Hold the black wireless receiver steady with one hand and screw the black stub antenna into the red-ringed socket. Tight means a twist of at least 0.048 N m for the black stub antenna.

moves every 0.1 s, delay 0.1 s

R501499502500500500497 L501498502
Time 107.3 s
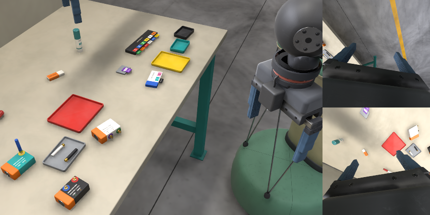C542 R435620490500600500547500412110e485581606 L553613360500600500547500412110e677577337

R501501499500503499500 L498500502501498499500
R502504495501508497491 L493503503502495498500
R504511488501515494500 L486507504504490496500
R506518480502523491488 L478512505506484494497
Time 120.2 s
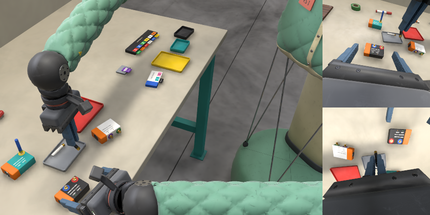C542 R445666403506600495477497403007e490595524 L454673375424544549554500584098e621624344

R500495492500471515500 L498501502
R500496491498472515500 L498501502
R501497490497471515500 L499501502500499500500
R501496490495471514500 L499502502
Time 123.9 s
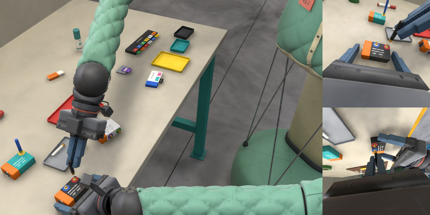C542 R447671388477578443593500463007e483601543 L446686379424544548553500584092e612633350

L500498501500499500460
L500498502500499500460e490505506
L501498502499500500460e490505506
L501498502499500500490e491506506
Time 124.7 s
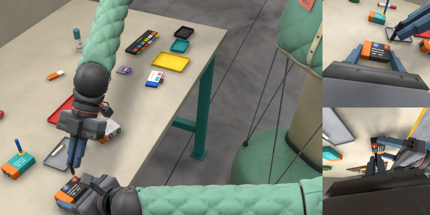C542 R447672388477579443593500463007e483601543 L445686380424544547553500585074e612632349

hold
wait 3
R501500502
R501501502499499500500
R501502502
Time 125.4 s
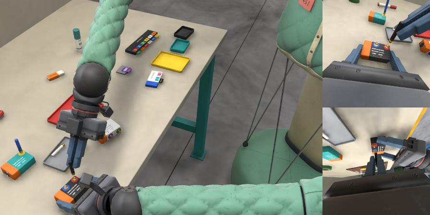C542 R447672388477579443593500463007e483601543 L445686380424544547553500585074e612632349

R500502502
R500502501
R501502501
R501502501 L501498501
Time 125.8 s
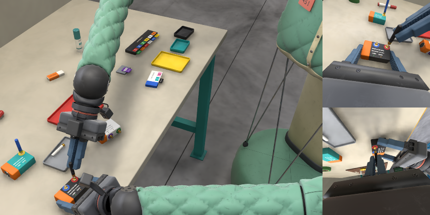C542 R447673388478578442593499463007e483603543 L445686380424544547553500585074e612632349

R501501502
R501501502
hold
R501500501
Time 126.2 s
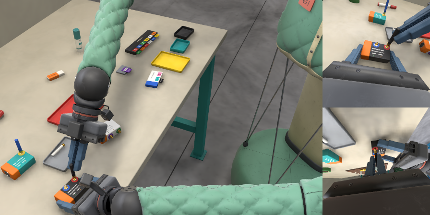C542 R447675388478578442593499463007e483604543 L446686380424544547553500585074e612632349

hold
hold
R501499501500508501500
R501500501500517501500
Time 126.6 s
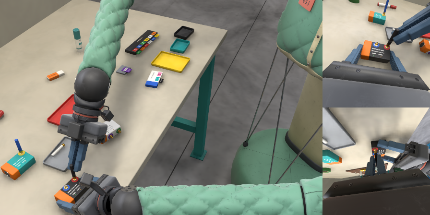C542 R447675388477578442593500462007e483604543 L446686380424544547553500585074e612632349

R502500501500520500500
R502500501499520499500
R502500501500520499500
R502500501500520499500
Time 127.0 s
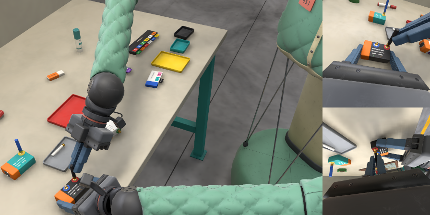C542 R447675388460577451577500437007e485599538 L446686379424544547553500585074e612632349

R502500501500520499500e508501474
R502500501500520499500
R502500500500520499500
R502500500499520499500
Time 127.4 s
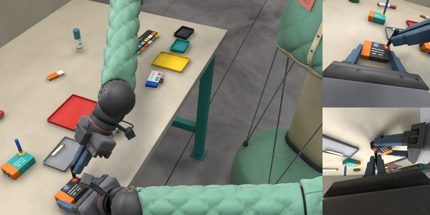C542 R448675388447578465555500417007e487597530 L446686379424544548553500585074e612632349

R502500501499520499500
R502500500500519500500
R501500500500520499500
R502500500499518499500
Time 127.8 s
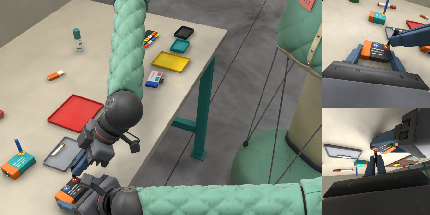C542 R448675387439577482528500404007e491597521 L446686379424544548553500585074e612632349

R502500501499511500500
R501500501500504499500
R501500502500501499500
hold
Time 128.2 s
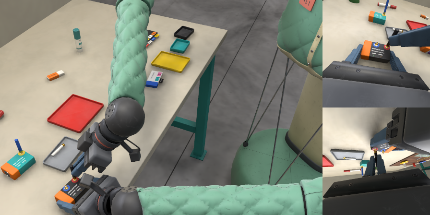C542 R448675387438578491514500401007e494597515 L446686379424544547553500585074e612632349

R502500501
R502500501500500499510
hold
hold
hold
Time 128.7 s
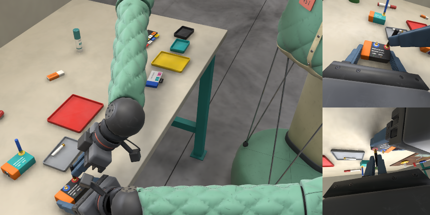C542 R448675387438578491514500401017e494597515 L446686379424544547553500585074e612632349

R500498501500499499500
R500498501500499494500
R499499501501500487500
R498499501503500479500
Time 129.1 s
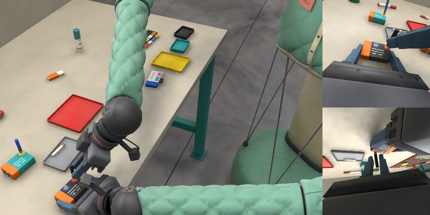C542 R448676387443582491515499401017e494598515 L446686379424544547553500585074e612631349

R498499501504500473500
R498498501504500470500
R498497501504500470500
R499497502503500476500
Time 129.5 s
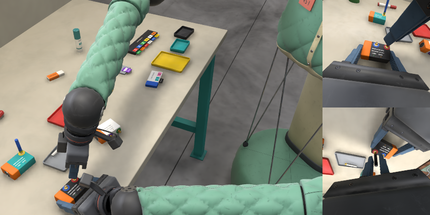C542 R446675387479598497515500401017e495604511 L446686379424544547553500585074e612631349

R501497502502500482500
R501498502501500491500
hold
R501497502
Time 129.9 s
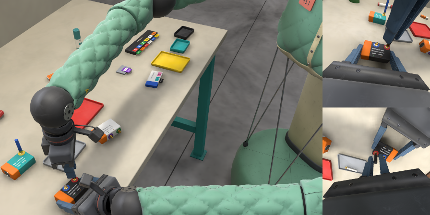C542 R446675387501600500515500401017e500609502 L445686379424544547553500585074e612631349

hold
R501498502
hold
hold
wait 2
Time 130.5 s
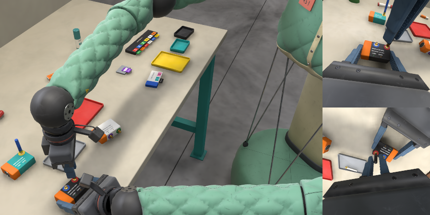C542 R446675387501600500515500401017e500609502 L446686379424544547553500585074e612631349

hold
R501498502500487500500
R501498503499474500500
R501498503499469500500
R500498503500471500500
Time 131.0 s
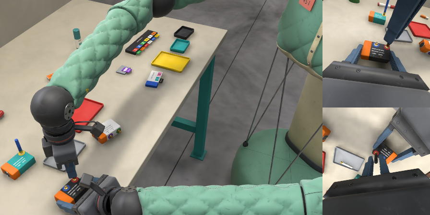C542 R446675387501600500539499408017e500609503 L446686379424544547553500585074e612631349

R502498501500481500500
hold
hold
R501498503500501500483
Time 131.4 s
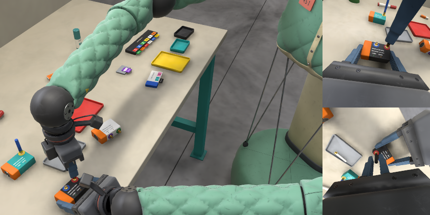C542 R446675387501600500559499419017e500610503 L446686379424544547553500585074e612631349

hold
R501498502
hold
hold
hold
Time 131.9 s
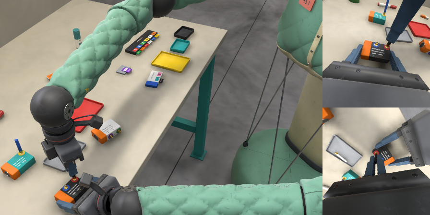C542 R446675387501600500558500419007e500610503 L445686380424544547553500585074e612631349

R501498502500523500500
R501498502500546500500
R501498502500555500500
R501498502500556500500
